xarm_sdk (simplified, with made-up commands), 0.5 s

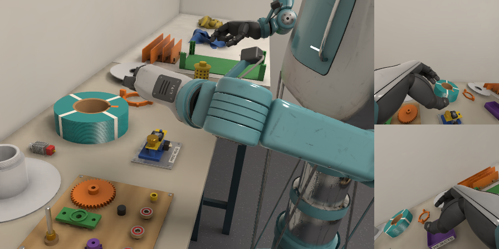R 241 -380 187, 67 63 -39, 68 -74 -2, 31, tips 15 15 124, 15 78 125, 6 44 75. L 428 130 221, -6 -87 -49, -95 20 -23, 51, tips 15 -14 125, 21 -80 126, 4 -81 125. Base. Camera 443 686 450, -10 -88 -46, -99 7 9
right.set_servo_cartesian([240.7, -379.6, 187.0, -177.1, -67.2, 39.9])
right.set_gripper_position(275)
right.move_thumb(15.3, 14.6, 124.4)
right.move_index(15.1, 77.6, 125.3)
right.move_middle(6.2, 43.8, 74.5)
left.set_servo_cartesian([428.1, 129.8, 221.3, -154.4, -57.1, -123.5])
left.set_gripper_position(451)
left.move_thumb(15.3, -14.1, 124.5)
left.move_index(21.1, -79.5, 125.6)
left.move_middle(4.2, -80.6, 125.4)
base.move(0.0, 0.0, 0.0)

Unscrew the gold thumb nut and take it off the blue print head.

right.set_servo_cartesian([240.7, -379.7, 186.9, -177.0, -67.2, 39.9])
right.set_gripper_position(70)
right.move_thumb(16.3, 35.1, 121.4)
right.move_index(17.2, 57.8, 122.3)
right.move_middle(6.2, 43.7, 72.4)
left.set_servo_cartesian([438.3, 91.7, 200.4, -145.3, -28.3, -149.7])
left.set_gripper_position(82)
left.move_thumb(17.8, -47.4, 117.0)
left.move_index(20.1, -55.3, 120.8)
left.move_middle(4.2, -66.5, 122.4)
base.move(-0.2, 0.2, 0.0)
